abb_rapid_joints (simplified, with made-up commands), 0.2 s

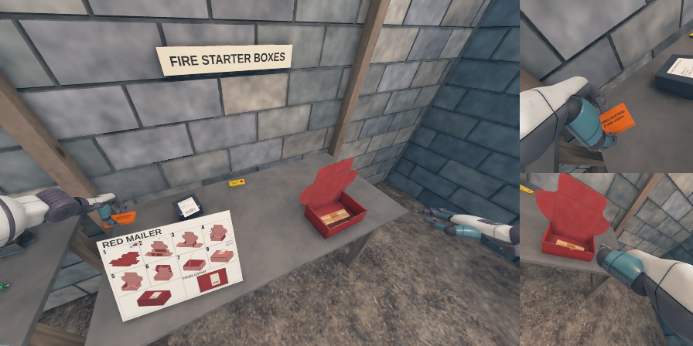R joints 34 105 -54 118 69 -25 31, 473 -567 1019, 0 1 -100, 100 6 0, 51, tips 77 112 85, 38 177 120, 6 189 125. L joints 51 90 -72 95 60 -27 47, 551 687 915, 3 -6 -100, -95 -32 -1, 51, tips 22 -21 153, 30 -92 154, 5 -92 155. Torso joints 561. Base. Camera 125 9 1553, 78 7 -62, 10 -100 0
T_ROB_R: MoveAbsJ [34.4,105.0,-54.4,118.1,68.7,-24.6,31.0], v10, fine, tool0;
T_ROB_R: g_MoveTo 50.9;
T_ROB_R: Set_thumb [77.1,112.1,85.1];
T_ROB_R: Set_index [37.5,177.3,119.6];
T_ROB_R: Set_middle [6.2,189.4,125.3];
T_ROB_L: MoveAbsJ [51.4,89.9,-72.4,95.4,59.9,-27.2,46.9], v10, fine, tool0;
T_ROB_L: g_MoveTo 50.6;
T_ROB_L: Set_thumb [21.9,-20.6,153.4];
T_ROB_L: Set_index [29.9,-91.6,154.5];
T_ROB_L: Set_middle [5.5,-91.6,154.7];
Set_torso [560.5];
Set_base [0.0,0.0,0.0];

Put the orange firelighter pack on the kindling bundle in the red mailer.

T_ROB_R: MoveAbsJ [34.3,105.0,-54.4,118.0,68.9,-24.5,30.8], v10, fine, tool0;
T_ROB_R: g_MoveTo 50.6;
T_ROB_R: Set_thumb [74.4,112.0,84.5];
T_ROB_R: Set_index [37.7,177.5,119.4];
T_ROB_R: Set_middle [6.8,189.9,125.9];
T_ROB_L: MoveAbsJ [52.3,90.3,-71.1,98.6,58.9,-30.1,47.9], v150, fine, tool0;
T_ROB_L: g_MoveTo 35.6;
T_ROB_L: Set_thumb [22.6,-32.9,152.0];
T_ROB_L: Set_index [29.9,-84.3,153.4];
T_ROB_L: Set_middle [5.6,-86.4,153.6];
Set_base [0.0,-0.2,0.0];
